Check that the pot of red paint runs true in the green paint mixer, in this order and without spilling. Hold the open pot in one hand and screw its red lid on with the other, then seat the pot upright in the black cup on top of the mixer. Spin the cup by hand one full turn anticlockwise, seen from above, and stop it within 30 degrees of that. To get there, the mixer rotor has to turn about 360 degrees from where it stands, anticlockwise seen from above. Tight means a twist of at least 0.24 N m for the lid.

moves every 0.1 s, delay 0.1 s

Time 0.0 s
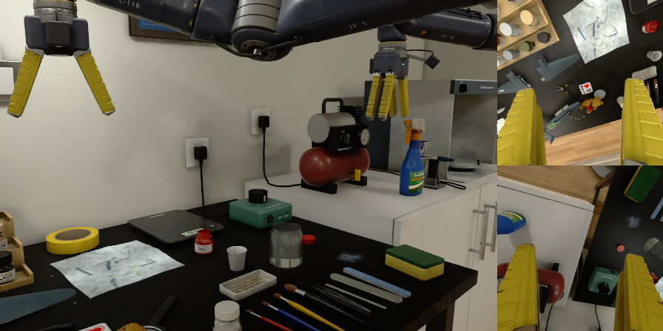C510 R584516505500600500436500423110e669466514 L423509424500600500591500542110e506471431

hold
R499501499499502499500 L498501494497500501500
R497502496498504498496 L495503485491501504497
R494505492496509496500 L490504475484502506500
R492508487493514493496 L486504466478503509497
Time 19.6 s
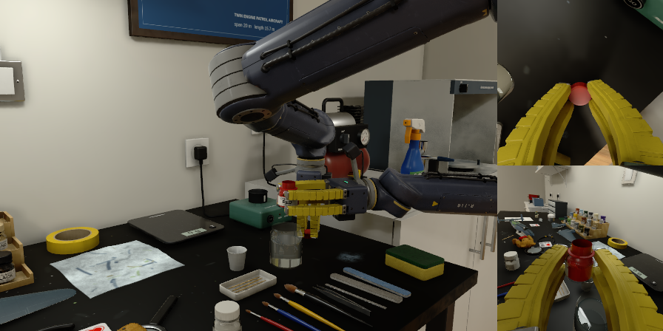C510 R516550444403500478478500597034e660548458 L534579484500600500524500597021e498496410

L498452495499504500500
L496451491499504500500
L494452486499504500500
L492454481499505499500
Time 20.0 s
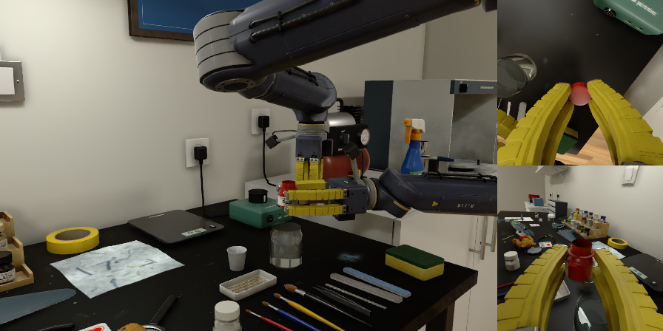C510 R516550444403500478478500597034e660548458 L534559482499600501530499595021e492483407

L490456478499505499500
L489461474499504500500
L487467470499504500500
L485478464499504500500
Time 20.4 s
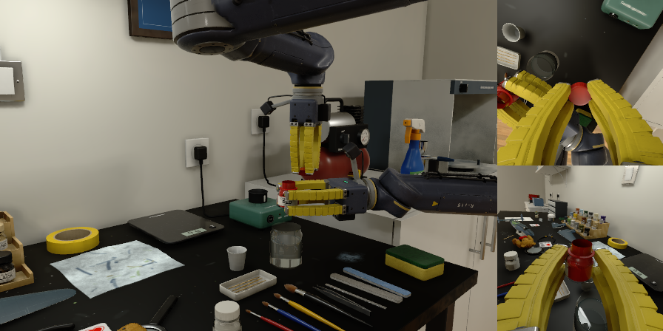C510 R516550444403500478478500597034e660548458 L530541474500600501536499593021e485471398

L483487460499504500500
L483496459499504499500e488499457
L483502462499504499500e491503459
L486507469
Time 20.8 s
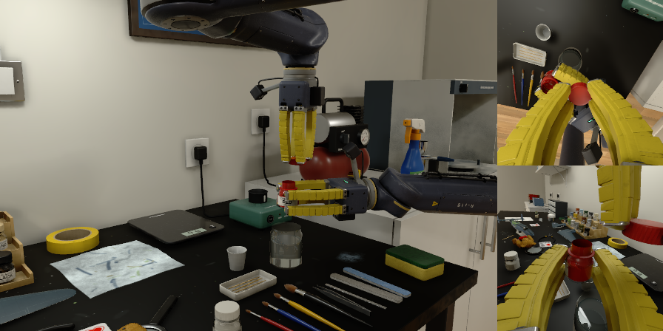C510 R516550444403500477477500597034e660548458 L524533458500600501542499591021e479467381

L491507478499501500500
L495506487
L497504494
L499502497
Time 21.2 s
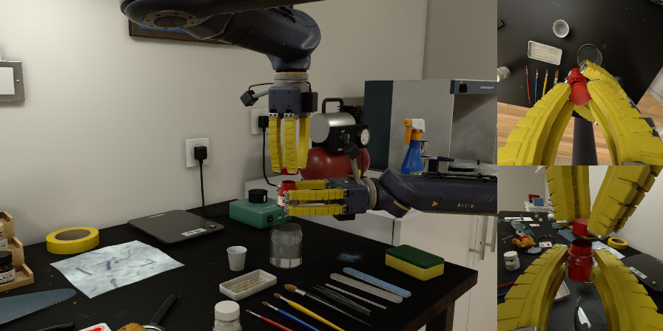C510 R516550444403500478478500597034e660548458 L519536445500600500545500589021e478468370

L500501499
hold
hold
L500501500
L500503500
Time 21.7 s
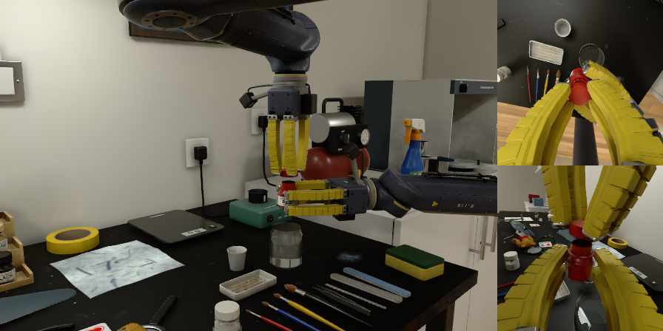C510 R516550444403500478478500597034e660548458 L518536444500600500544500590021e478468369

L500506500
L500508500
L500508500
L500507500500501501500
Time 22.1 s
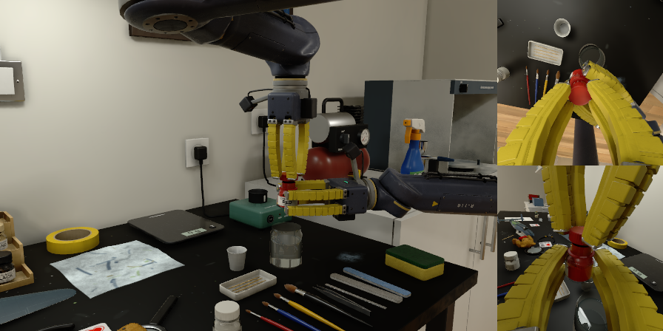C510 R516550444403500478478500597034e660548458 L519539444500600500544500590021e478469369

L500505500501504501500
L500503501501510500500
L500502500500519500500
L500501500500529500500
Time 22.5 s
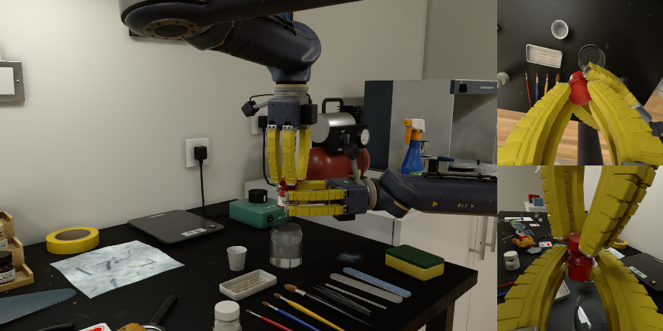C510 R516550444403500478478500597034e660548458 L518541444500600500551500586021e478471369

L500501500499538500500
L500501500499545500500
L500502501500548500500
L500502500500548500500
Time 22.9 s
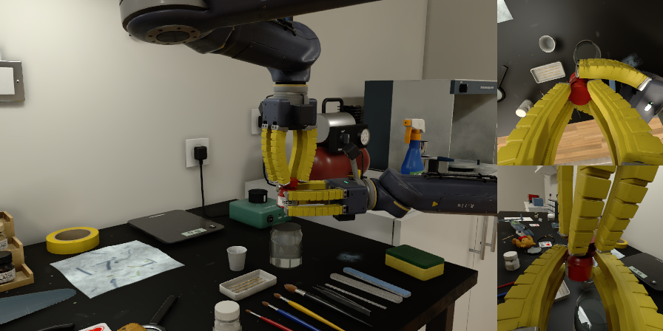C510 R516550444403500478478501597034e660548458 L518541444500600500588500547021e478472369

L500501500500548500500
L500501500499549500500
L500501500499549500500
L500502500499549500500
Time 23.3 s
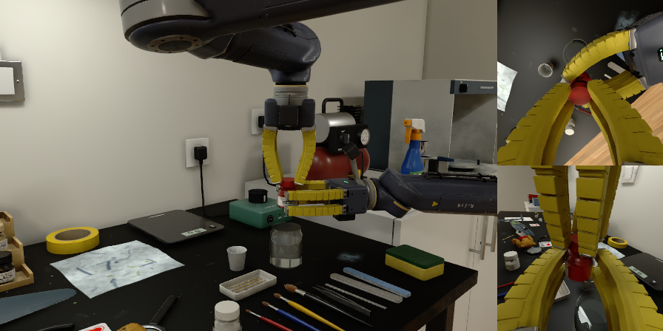C510 R516550444403500478478501597034e660548458 L518541444499600500597501475021e478475368

L500502500500549500500
L500501500500549499500
L500501500499549500500
L500502500499549500500
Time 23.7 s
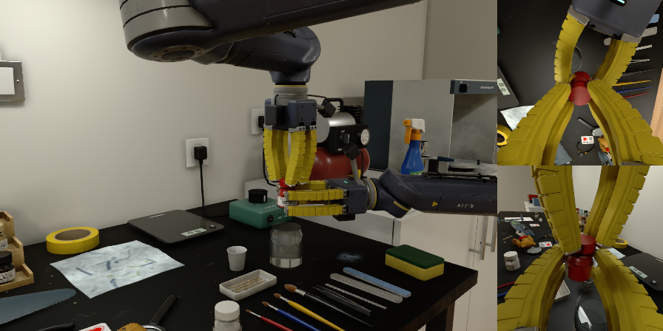C510 R516550444403500478478501597034e660548458 L518541444500600501555501416021e479477367

L500502500499549500500
L500502500500549500500e502511500
L500501501500549500500
L500502500499549500500
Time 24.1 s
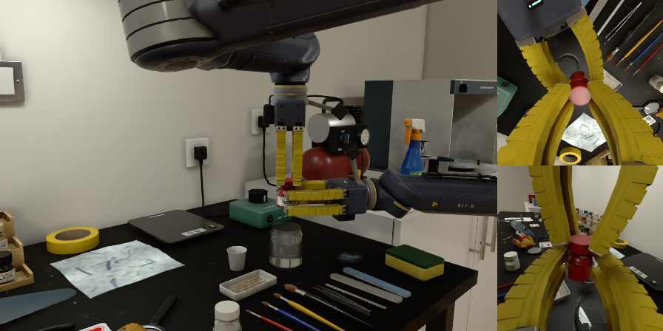C510 R516550444403500478478501597034e660548458 L518541444500600501484501401021e479480367

L500502500499549500500
L500502500500549500500
L500502500500549500500
L500501500500549500500
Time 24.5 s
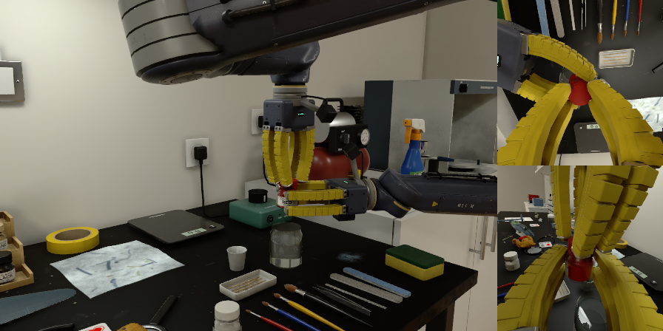C510 R516550444403500478478501597034e660548458 L518541444500600500428500431021e480483367

L500501500500549500500
L500502500500548500500
L500502501499543500500
L500501500499536500500e503510501
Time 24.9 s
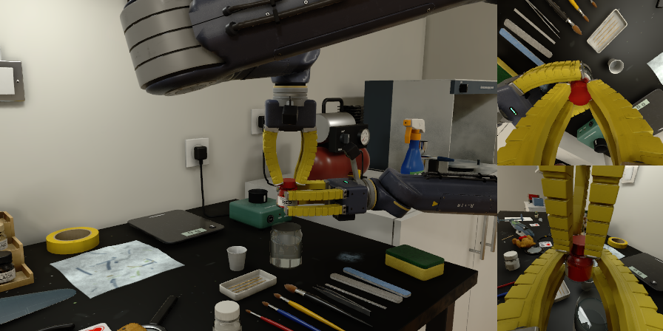C510 R516550444403500478478500597034e660548458 L518541444500600501400500507021e481486366

L500501500500527500500
L501501500500517500500
L501501500499509500500
hold
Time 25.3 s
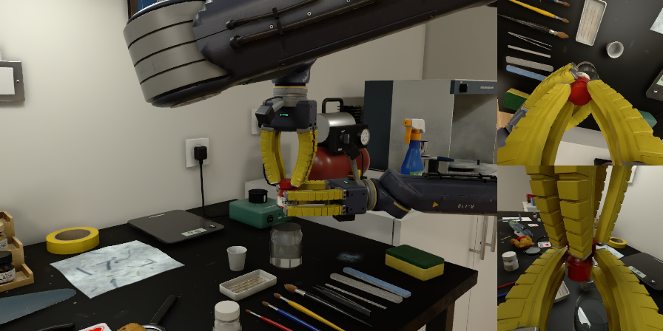C510 R516550444402500479479500598034e660548458 L518541444500600501410500543021e482489366

L500501500
L500501500500502500500
hold
hold
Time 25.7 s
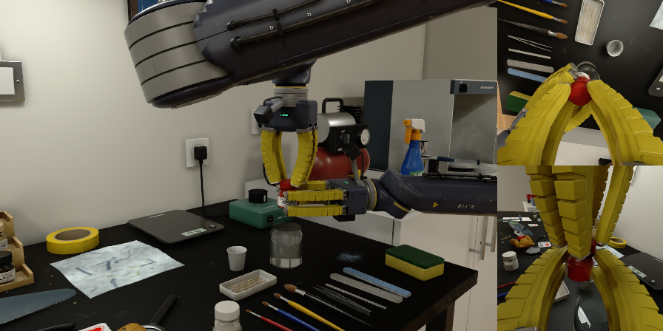C510 R516551444402500479479500598034e660548458 L518542444500600500412499547021e482489367

R500498499500499500540
hold
hold
R501499499501498500500
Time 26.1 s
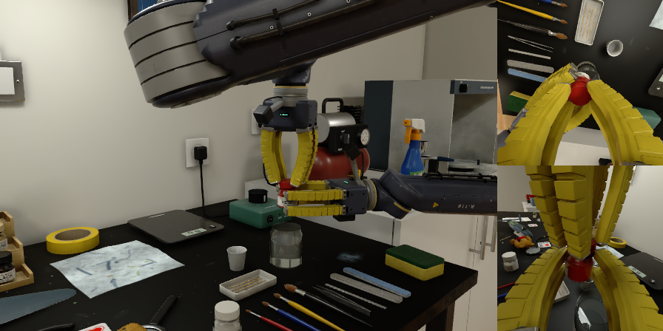C510 R516550444402500479479501598034e660548458 L518541444500600500412500547021e482489366

hold
R500499498
hold
hold
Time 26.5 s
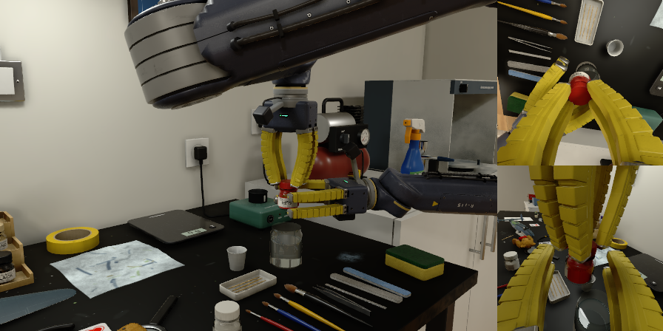C510 R516550444403500478478500597072e660548458 L518542444500600500412500548021e482490367

R501500501
R504500501
R509499502 L500499501
R518498504 L499498505500499500500
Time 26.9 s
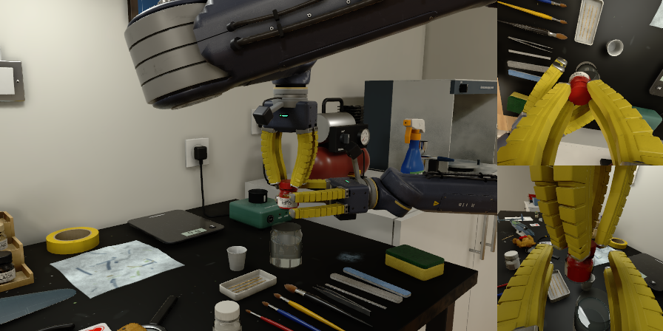C510 R517550444403500478478500597075e661548459 L518542444500600500412500548021e482490367

R525498505 L498497511500498500500
R531497507 L497496520500497500500
R534495507 L496495529500495500500
R533496507e530487527 L495496539500494500500
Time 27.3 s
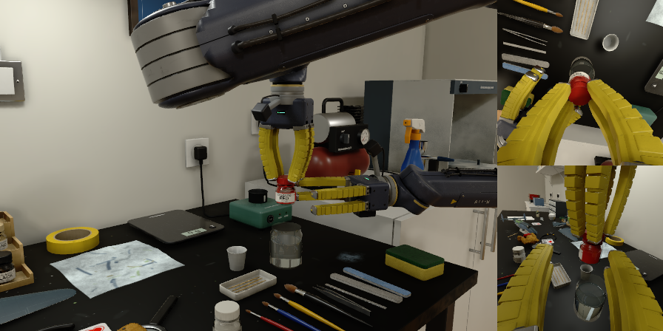C510 R527549446402500478478500598075e671546468 L517541449500600500411500545021e482490371

R528496505e525488522 L493497545500493500500
R519496503 L493500547501492501500
R512497501 L493502547501492501500
L493503547501492501500
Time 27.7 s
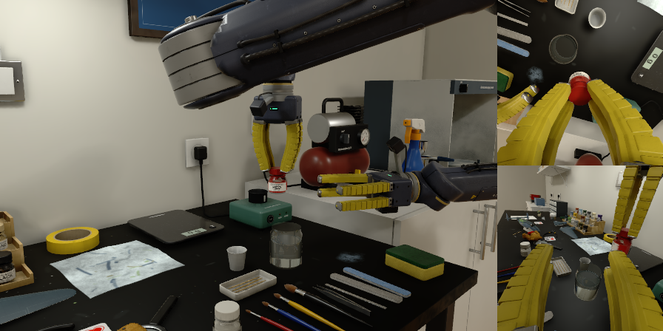C510 R540548449402500478478500598075e682540478 L514540471500600499406501534021e486490387

R502499500 L492503548501492501500
L492503548501493501500
L493503548501493501500
L493503548501492501500
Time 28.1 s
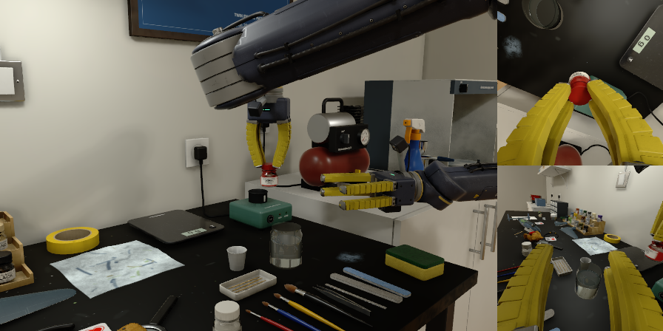C510 R541548449403500478478500597075e683540478 L511541491501600499403501523021e494491405

L493503547501492501500
L493503545502492501500
L493503543502493501500
L494501537501494502500
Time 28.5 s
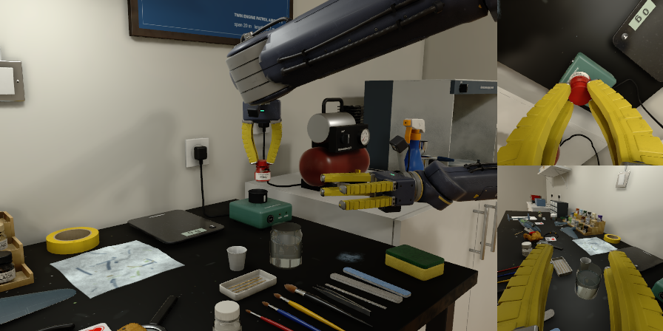C510 R541548449403500478478500597075e683540478 L507543512501600499401501511020e506490424

L496501529501495502500
L497500518
L497500510501499501500
L499500505
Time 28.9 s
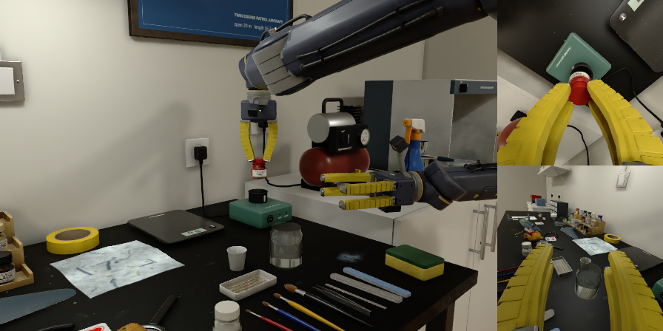C510 R541548449403500478478500597075e683540478 L505543522500600499400500505020e517486437

L500500502
hold
hold
L499503500
L499507501
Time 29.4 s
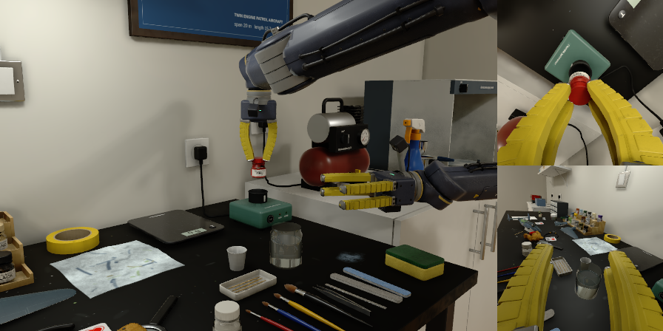C510 R541548449403500478478500597075e683540478 L505543523500600500400500505020e518486438

L500512501
L500515501
L500517501
L500517501
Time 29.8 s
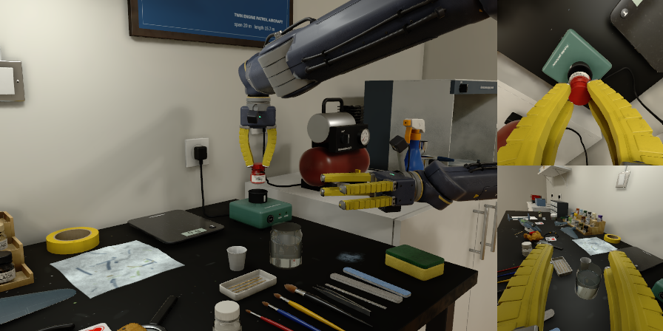C510 R541548449403500478478500597075e683540478 L505548524500600500400500505020e519488439

L500516500
L500514500
L500512500
L500511500
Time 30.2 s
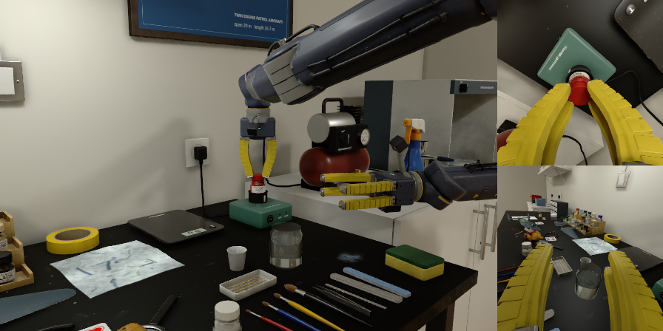C510 R541548449403500478478500597075e683540478 L505555524500600500400500505020e522490439

L500508500
L500505500
hold
L500501500
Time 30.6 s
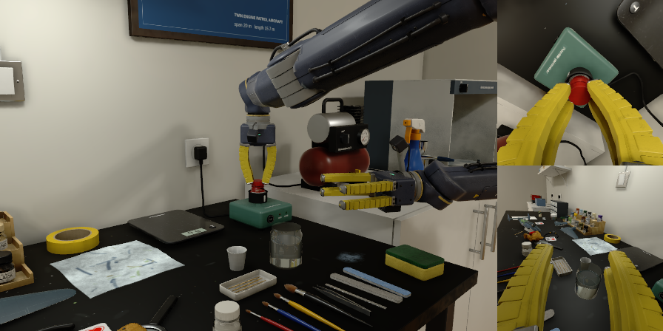C510 R541548449403500478478500597075e683540478 L505559524500600500400500505020e523492440

hold
hold
L500501500500499500540
L500501500500499500540
L500501500500500500540
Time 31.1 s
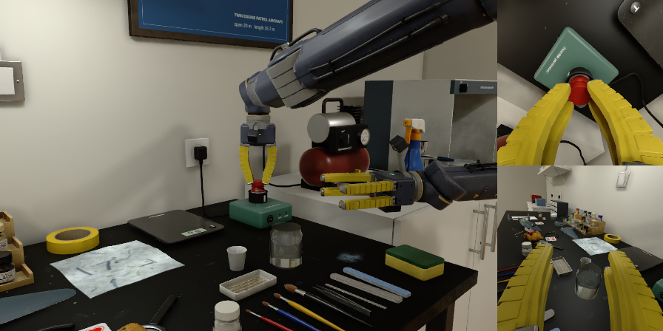C510 R541548449403500478478500597075e683540478 L505559524500600500400500504021e523492440

L500501500500500500540
L500500500500500500534
hold
hold
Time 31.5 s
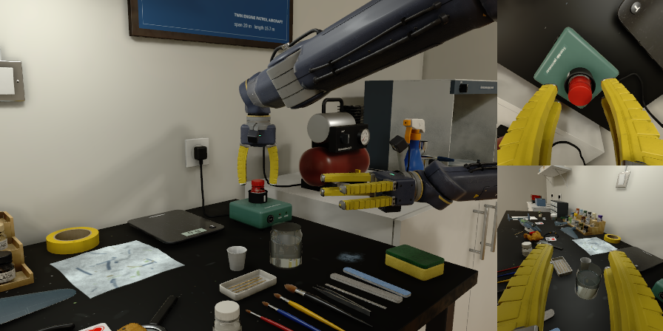C510 R541548449403500478478500597075e683540478 L505559524500600500400500504067e523492440

hold
L500501500500501500500
L500504500500502500500
L500508500500503500500
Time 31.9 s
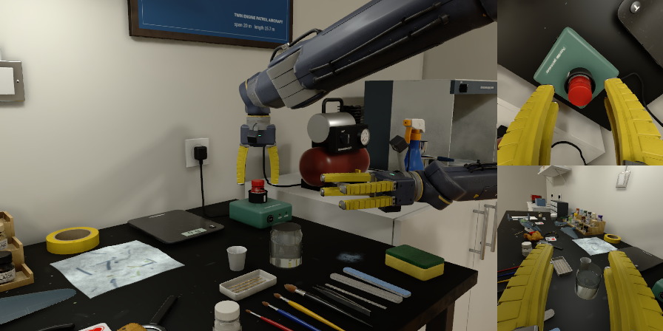C510 R541548449403500478478500597075e683540478 L505560524500600500400500505069e523492440

L500513500500505500500
L500516500500506500500
L500517500500507500500
L500514500501506500500
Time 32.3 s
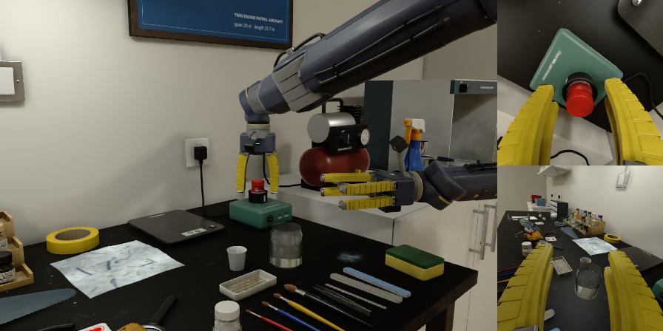C510 R541548449403500478478500597075e683540478 L505566524500600500401500513069e526494441

L500509500501504500500
L499505500500502500500
hold
hold
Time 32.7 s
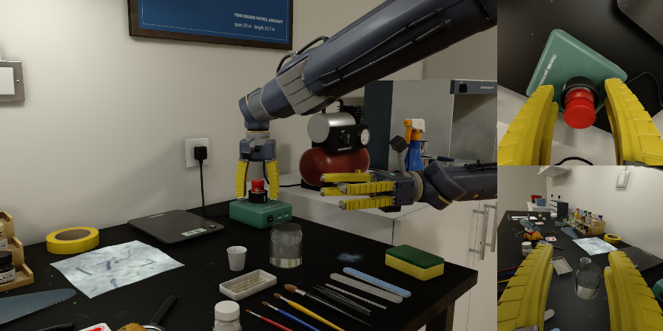C510 R541548449403500478478500597075e683540478 L505569524500600500402500519069e527495442

hold
L500500500500500500471
hold
hold
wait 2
